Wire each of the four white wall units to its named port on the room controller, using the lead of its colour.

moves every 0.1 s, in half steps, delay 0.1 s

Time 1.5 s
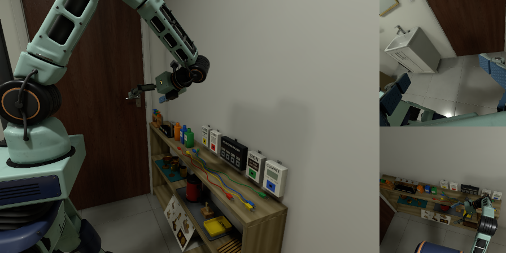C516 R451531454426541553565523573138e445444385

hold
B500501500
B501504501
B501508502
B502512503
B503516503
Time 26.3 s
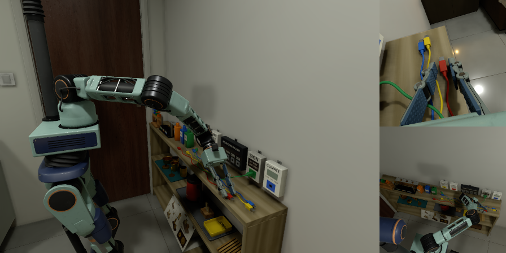C516 R535619426531565431409500459027e469522419

R500500500
hold
hold
R499498502
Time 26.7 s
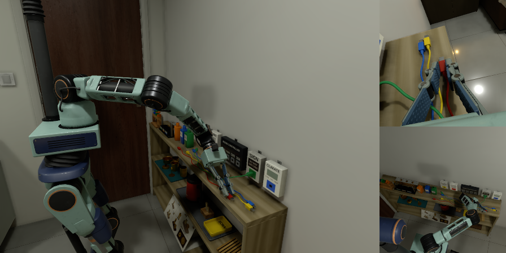C516 R535619426531565431409500459014e469522419

R499488502500494500500
R499474502500488500500
R498454503500480500500
R497436508500474500500
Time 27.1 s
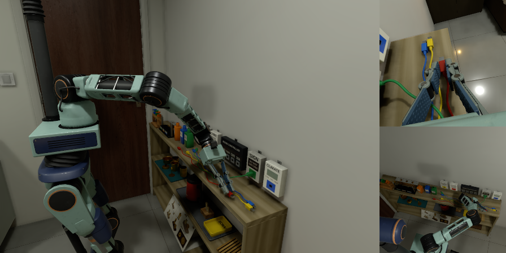C516 R534614426538565434413500450014e467515415

R499432513500468500500
R497438520499466502500e474438465
R495450530499466502500
R494464541500464500500
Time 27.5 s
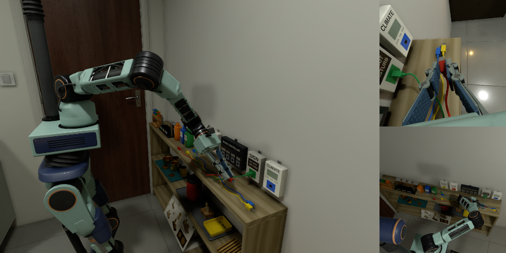C516 R533600431553565446429500430014e462501408

R492478551500464500500
R491488560500464500500
R491496565500464500500
R489502566502464501500
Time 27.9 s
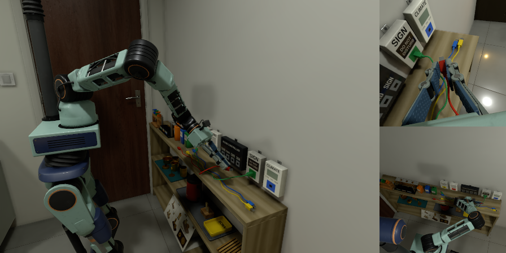C516 R531597444567564462451500413014e460495408

R489502566502464501500e494494494
R488500565500464500500e496496495
R487500567500464500500e497494498
R488500568502464501500
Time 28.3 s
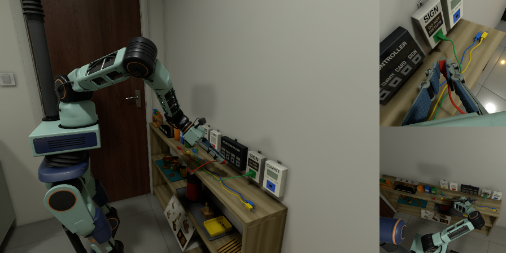C516 R528597459574565482477500403014e459494407

R488500568502464501500
R488500568500464500500
R488502568500462500500
R489502566502462501500
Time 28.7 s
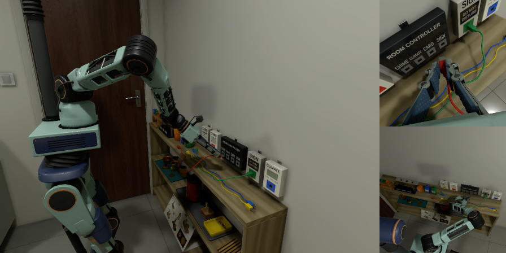C516 R526597474576565503505500400014e459493408

R491504565502464501500
R494510560500466500500
R505526548500468500500
R516536536502470501500
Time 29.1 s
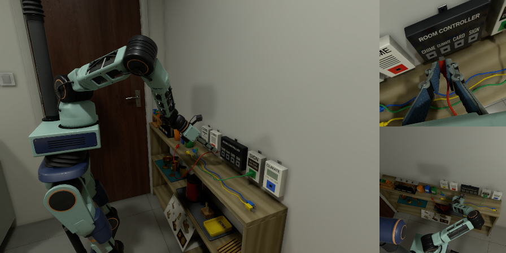C516 R525600487573565523531500405014e460494408

R517532522503478499500
R515524509501488498500
R508512503500496500500
R502504501
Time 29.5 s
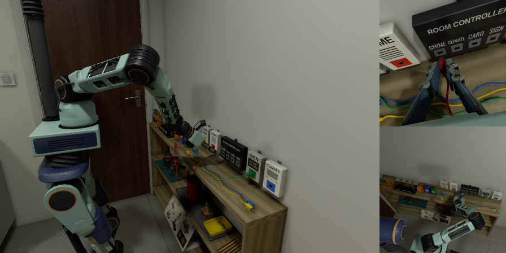C516 R528605490570564532541500409014e461500407

hold
hold
hold
hold
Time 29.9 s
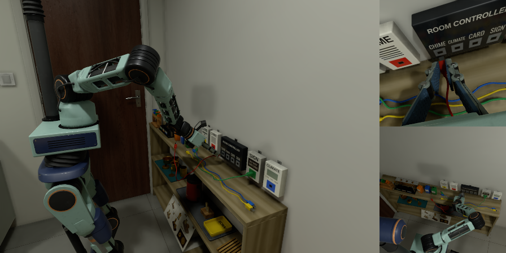C516 R528605490570565531541500409014e461500407

R508500503501500498500
R515500507
R518500509501498498500
R515500509
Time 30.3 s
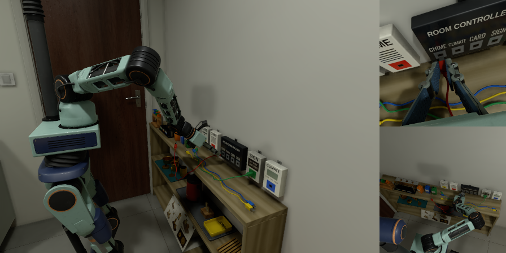C516 R530605492570564532541501409014e461501408

R516500508
R517500506
R519498507
R521498508
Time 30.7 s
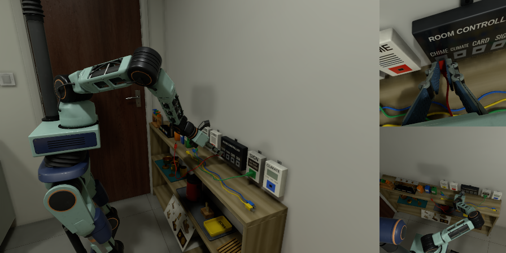C516 R533605493570564532542501409014e462501409

hold
hold
hold
hold
R521500508
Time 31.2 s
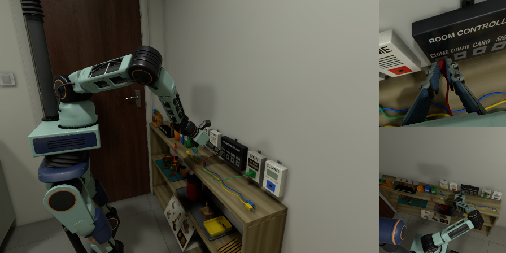C516 R533605493569565532542501409014e462500410

R524500510
R524500510
hold
R513500506
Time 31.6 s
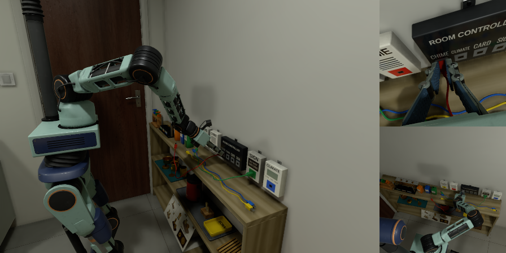C516 R534605493569565532541501409014e463500411

R508500503
R502500501
R500500500
R498498499
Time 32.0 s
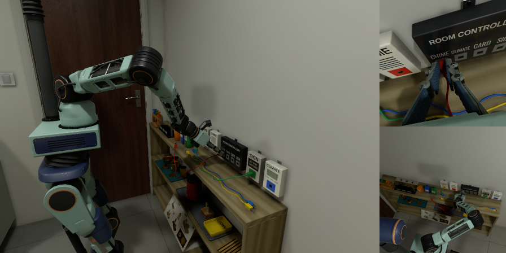C516 R534605493570564532541500409014e462501410

hold
hold
R500498500500500500510
hold
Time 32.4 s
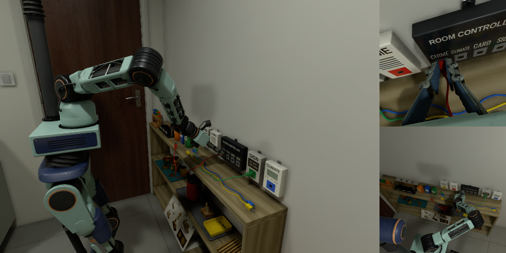C516 R534605493570564532541500409017e462501410

R492490497499498497500
R483480494499496494500
R465466495497490489500
R446466500496486483500
